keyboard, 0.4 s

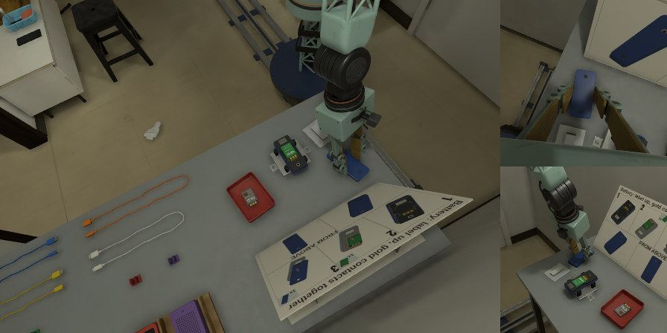R 201 779 348, 20 95 -23, -75 0 -67, 55. Base. Camera 1569, -12 91 40, 99 13 0

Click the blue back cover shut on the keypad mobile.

> r9 x10
